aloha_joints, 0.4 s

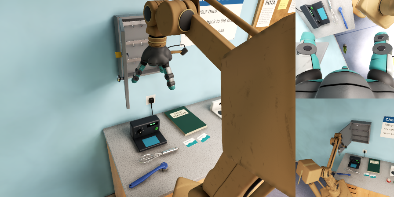R joints 42 -8 70 0 90 -132, 302 -241 617, 0 0 -100, 0 100 0, 133, tips 0 -80 120, 70 40 120, -70 40 120. Torso joints 266. Camera 112 347 919, 30 -79 -54, -93 -36 0
[0.725, -0.147, 1.226, 0.000, 1.571, -2.296, 1.00, 0.000, -0.080, 0.120, 0.070, 0.040, 0.120, -0.070, 0.040, 0.120, 0.266]

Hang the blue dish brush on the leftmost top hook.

[0.728, -0.142, 1.210, 0.000, 1.571, -2.298, 1.00, 0.000, -0.080, 0.120, 0.070, 0.040, 0.120, -0.070, 0.040, 0.120, 0.242]
